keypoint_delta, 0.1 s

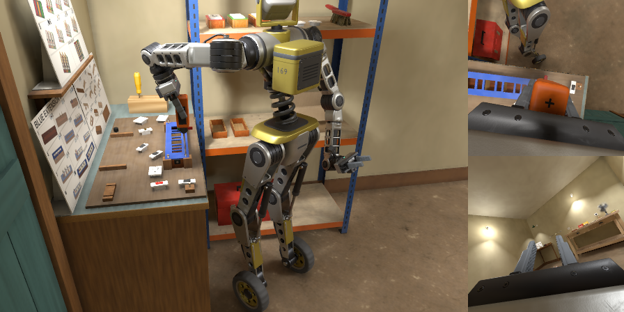R 532 724 1310, 43 -49 -76, -78 22 -59, 40. L -173 443 1150, 38 93 3, 7 0 -100, 42. Base. Camera 1504, 0 47 88, 100 1 0

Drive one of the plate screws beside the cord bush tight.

R500499500499501499499501499 L499508500501500510503500490 B500500500
